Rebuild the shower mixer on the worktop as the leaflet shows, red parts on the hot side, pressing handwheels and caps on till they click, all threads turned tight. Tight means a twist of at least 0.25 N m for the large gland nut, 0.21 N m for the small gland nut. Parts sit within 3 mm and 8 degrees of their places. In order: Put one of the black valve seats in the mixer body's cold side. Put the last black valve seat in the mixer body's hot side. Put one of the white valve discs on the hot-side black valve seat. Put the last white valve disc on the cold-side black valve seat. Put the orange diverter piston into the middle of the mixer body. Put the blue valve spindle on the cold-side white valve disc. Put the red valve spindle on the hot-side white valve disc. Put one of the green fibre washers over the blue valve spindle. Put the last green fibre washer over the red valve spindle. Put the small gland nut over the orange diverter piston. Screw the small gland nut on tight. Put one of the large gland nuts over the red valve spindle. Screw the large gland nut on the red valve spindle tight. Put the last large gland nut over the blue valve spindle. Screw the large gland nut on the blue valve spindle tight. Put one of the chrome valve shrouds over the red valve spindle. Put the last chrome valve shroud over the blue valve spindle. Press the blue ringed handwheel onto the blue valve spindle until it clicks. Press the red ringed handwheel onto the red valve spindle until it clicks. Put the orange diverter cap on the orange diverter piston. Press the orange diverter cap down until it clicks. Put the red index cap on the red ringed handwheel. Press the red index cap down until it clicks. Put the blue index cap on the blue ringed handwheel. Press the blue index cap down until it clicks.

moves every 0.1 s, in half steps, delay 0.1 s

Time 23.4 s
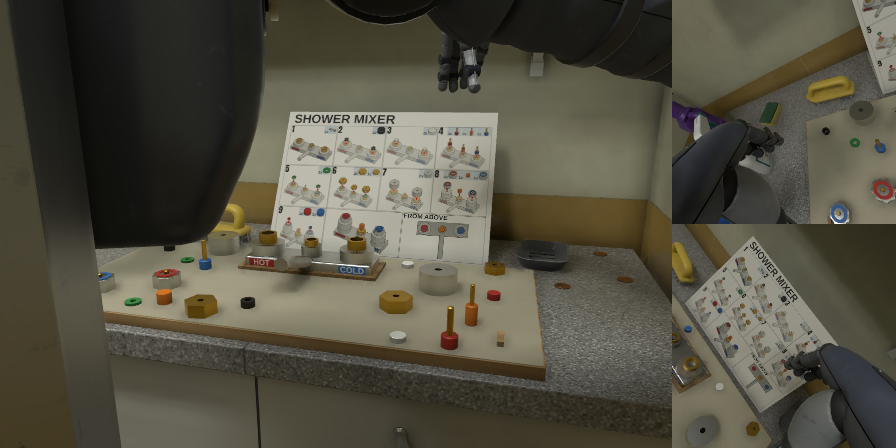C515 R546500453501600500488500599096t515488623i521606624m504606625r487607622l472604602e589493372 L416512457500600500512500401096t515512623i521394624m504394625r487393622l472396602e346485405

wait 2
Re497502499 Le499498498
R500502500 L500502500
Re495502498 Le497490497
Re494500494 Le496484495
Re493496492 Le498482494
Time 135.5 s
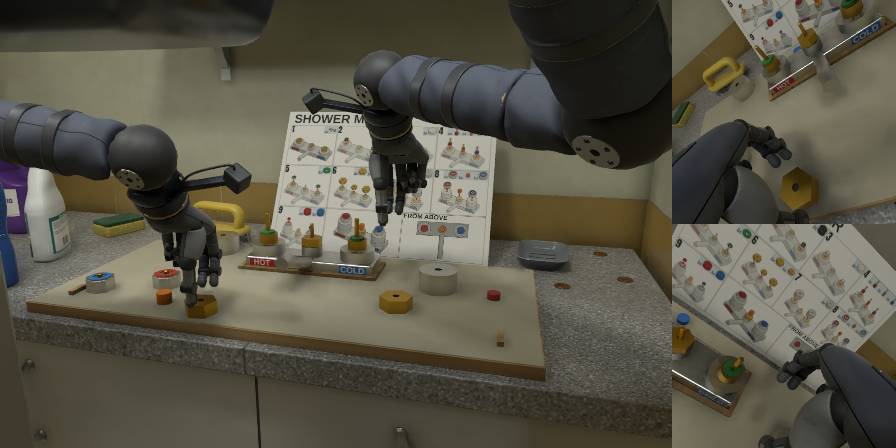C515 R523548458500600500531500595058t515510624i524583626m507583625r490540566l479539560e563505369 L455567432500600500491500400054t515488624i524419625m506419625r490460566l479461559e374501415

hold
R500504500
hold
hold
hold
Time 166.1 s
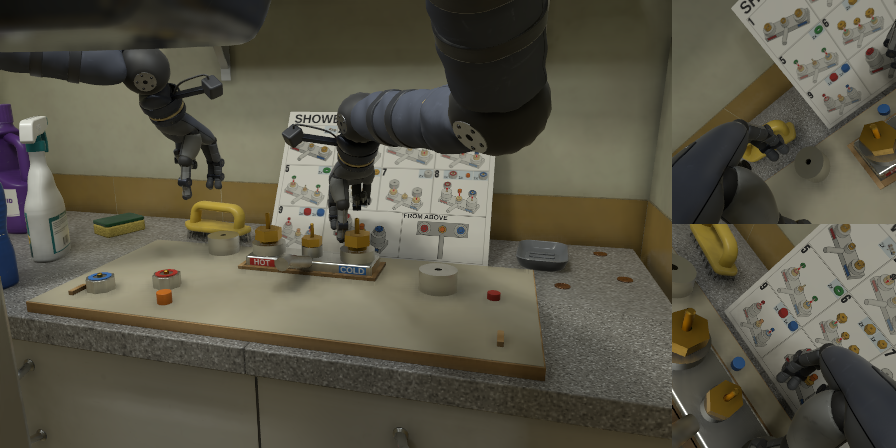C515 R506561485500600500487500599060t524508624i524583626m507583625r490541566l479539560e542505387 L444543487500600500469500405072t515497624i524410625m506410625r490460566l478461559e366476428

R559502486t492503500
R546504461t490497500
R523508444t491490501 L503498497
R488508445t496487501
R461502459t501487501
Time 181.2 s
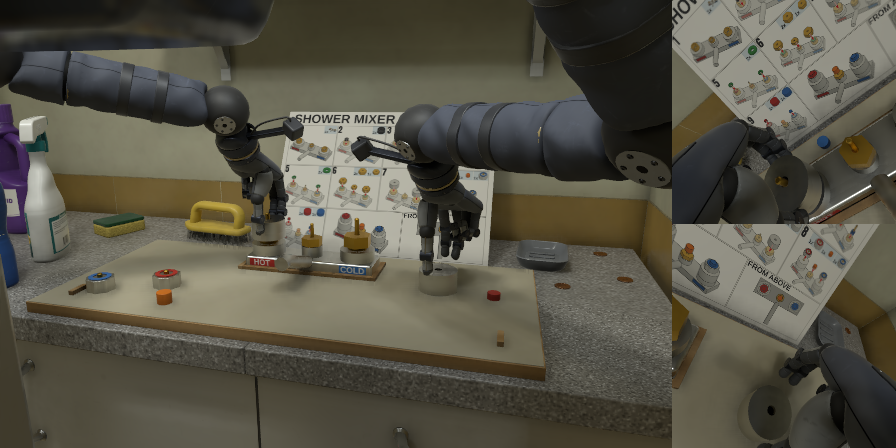C515 R541564451500600500554500584072t515503624i524591625m507590625r490540566l478539559e567507359 L473558484500600500471500404051t515487624i524420625m506420626r489458556l478458551e393488432

L500504500
hold
hold
hold
R500508500t500505500i500493500m500495500 L500500500t500495500i500503500m500503500
R500516500 L500502500t499500500i500501500m500501500
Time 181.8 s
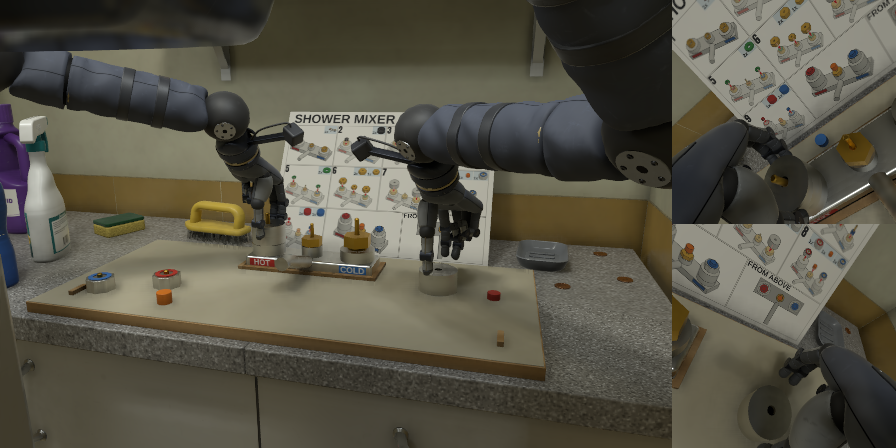C515 R541564451500600500554500584072t515503624i524591625m507590625r490540566l478539559e566507359 L473560484500600500471500404051t515487624i524420625m506420626r489458556l478458551e393489431

R499524498t500505500i500493500m500495500 Lt500501500i500498500m500498500
R499528498t500505500i500494500m500495500 Lt500502500i500497500m500497500
R497522499t500505500i500494500m500495500 Lt500503500i500496500m500496500
R498512501t500505500i500495500m500495500 L500498500t500507500i500492500m500492500r500501502l500501501
R500506500t500499500i500500501m500495500 L500484500r501503503l501502505
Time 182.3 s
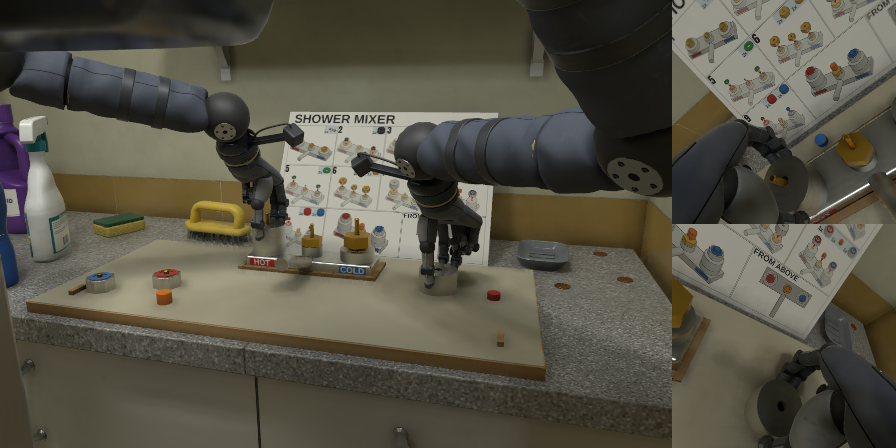C515 R541569450500600500554500584055t515511624i524580625m506582625r490540566l478539559e565509358 L473560484500600500471500404058t515490624i524417625m506417626r489458556l478458551e393489431

Rt500499500i500501500m500495500 L497464499r500501506l500501503e489480510
Rt500503500i500498500m500499500 L485444493500498500500r500501504l501501505e472470512
R500498500t501509500i499496500m500498500r500500498l501501499 L466436486500496500500l501501504
R500488500500498500500t501513499i499495500m500497499r500500497l501501497 L438462473500496500500r500500502
R498474501502496499500r500500497 L412498460498496501500r500500502l500501502
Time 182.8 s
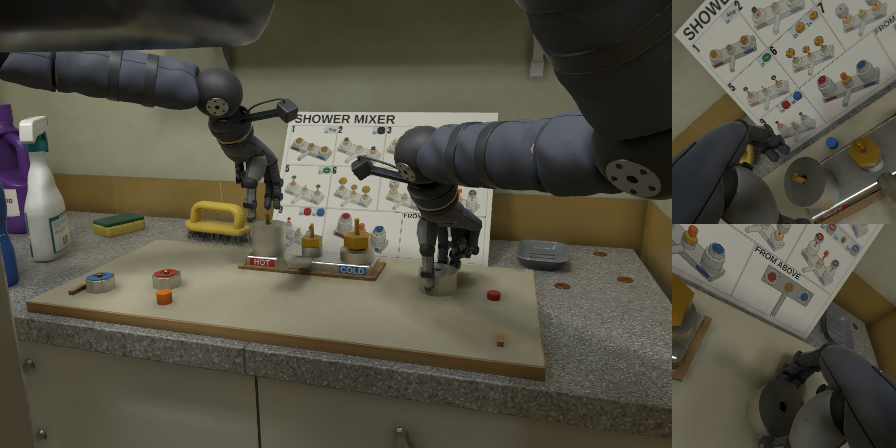C515 R541570450500600500554500584053t515511624i524579625m506579626r490540565l478539559e564509358 L470549482500600501472501404070t515496624i524411625m506410626r490460562l479460557e387484433

R491454505502492499500t500511499i500493499m500494498r500500497l501500498 L400520456498496501500r500500502
R479440513500488500500r500500497l500500498e514480516 L400526456500496500500r500500502l500500501e412492458
R460436531500486500500m500494499r500500497l500500498e500484538 L400528456500496500500r500500502e415488455
R441438545498488501500m500495499r500500497l500500498e481492555 L402528455498496501500e420486451
R426444555498488501500r500501497l500501498e463496565 L402528455498496501500e423484448
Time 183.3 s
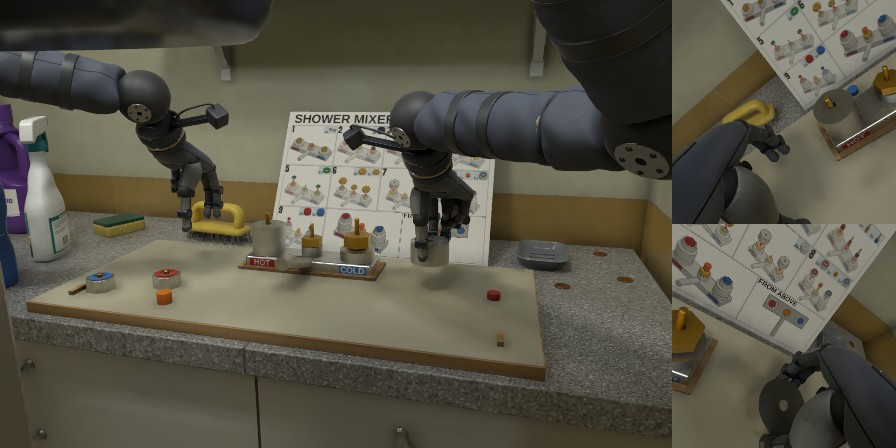C515 R537558454500600501547499588051t515512624i524579625m507578625r490540560l479540555e567506362 L444553471500600501476501403070t515496624i524411625m506410626r490460565l478461559e363482423

R421450559500486500500e456494568 L401526458500496500500e428478444
R423456554500486500500e454492564 L400526456500494500500e432476443
R432462549500488500500r499501498l500501498e458490557 L405528456e441474446
R447478537501488502500 L427530466500496500500
R461494528501488502500 L450530477500496500500
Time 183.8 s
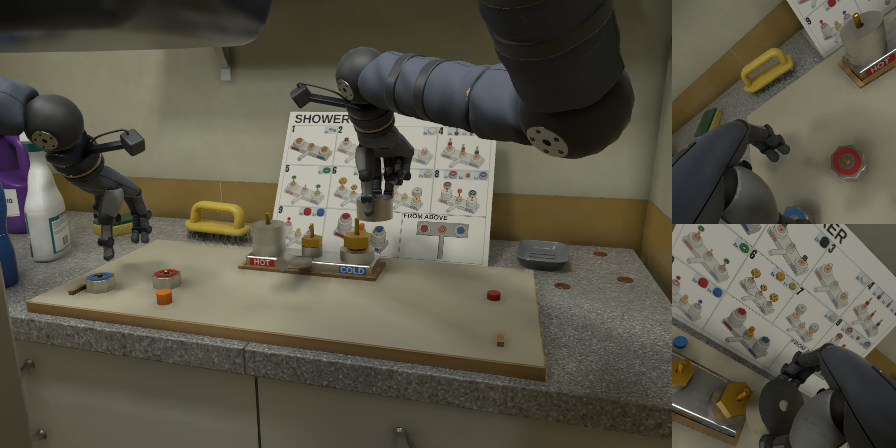C515 R517545469500600500536500593051t515512624i524579625m507578625r490541557l478541552e555504380 L417560459500600500480500402070t515496624i524411625m506410626r490460566l478461560e344476408

R480506515500490500500r500502499 L475524488
R496508506 L492516496498498501500
hold
L502500499500500500500
hold
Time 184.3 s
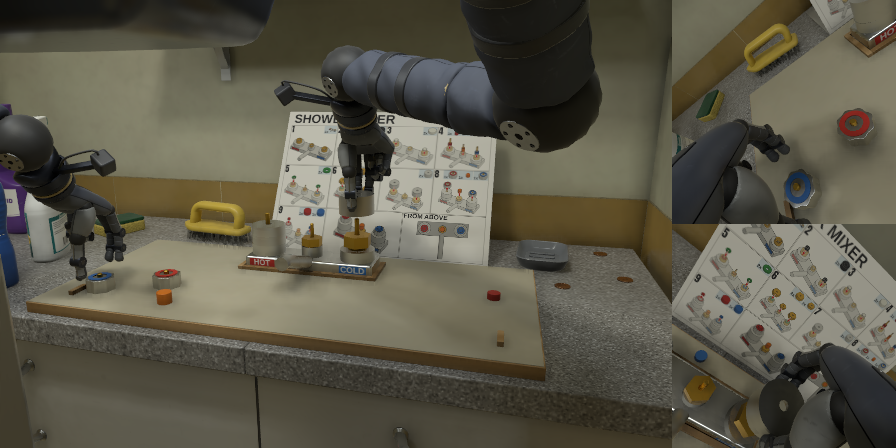C515 R511545472500600500530500596051t515512624i524579625m507578625r490543556l478542551e552504383 L410566456500600500482500402070t515496624i524411625m506410626r490460566l478461560e341476404

L500500500
R500500500 Lt500496500i500504500m500504500
R501502497 L500498500t500495500i500505500m500505500
R501504496 Lt500495500i500505500m500505500
R501510497 Lt500499500i500501500m500501499
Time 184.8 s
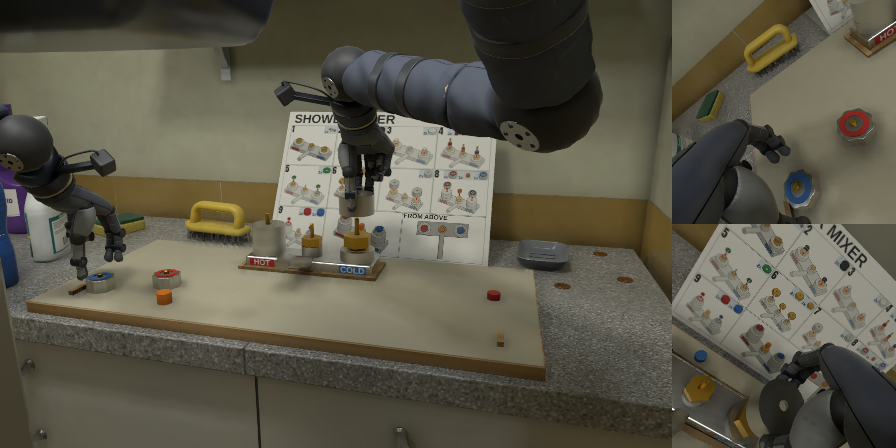C515 R511545472500600500530500596051t515512624i524579625m507578625r490543556l478542551e552504383 L410565456500600500482500402064t515493624i524414625m506414626r490460566l478461560e341476404

R499516498 L500498500t500495500i499503500m500503499r500499499l501500499
R497526499 Lt500497500i500502500m500502500r500500501l501500500
R498532501 Lt500497500i500502500m500502500r500500501
R500536500 Lt500501500
R502538499502500499500 Lt500501500
